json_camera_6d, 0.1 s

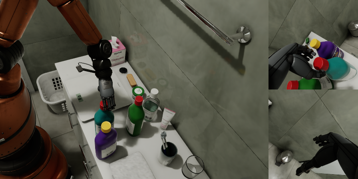R -373 337 513, -10 63 77, 35 74 -57, 81, tips 13 -10 103, 18 89 104, 3 90 105, -11 90 102. L -120 54 855, -11 63 77, -35 -74 57, 48, tips 13 -9 104, 18 -69 105, 3 -70 105, -10 -70 102. Camera 974, 10 -63 -77
{"right": {"position": [-0.373, 0.337, 0.513], "rotation": [0.930, -0.211, 0.301, 0.353, 0.745, -0.567], "gripper": 0.081, "thumb": [0.013, -0.010, 0.103], "index": [0.018, 0.089, 0.104], "middle": [0.003, 0.090, 0.105], "ring": [-0.011, 0.090, 0.102]}, "left": {"position": [-0.120, 0.054, 0.855], "rotation": [-0.930, 0.211, -0.302, -0.353, -0.745, 0.566], "gripper": 0.048, "thumb": [0.013, -0.009, 0.104], "index": [0.018, -0.069, 0.105], "middle": [0.003, -0.070, 0.105], "ring": [-0.010, -0.070, 0.102]}}

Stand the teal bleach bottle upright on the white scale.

{"right": {"position": [-0.373, 0.336, 0.513], "rotation": [0.930, -0.211, 0.301, 0.353, 0.744, -0.567], "gripper": 0.081, "thumb": [0.013, -0.010, 0.103], "index": [0.018, 0.089, 0.104], "middle": [0.003, 0.090, 0.105], "ring": [-0.011, 0.090, 0.102]}, "left": {"position": [-0.121, 0.065, 0.868], "rotation": [-0.930, 0.212, -0.301, -0.353, -0.744, 0.567], "gripper": 0.040, "thumb": [0.012, -0.012, 0.104], "index": [0.018, -0.064, 0.105], "middle": [0.003, -0.065, 0.105], "ring": [-0.010, -0.065, 0.102]}}
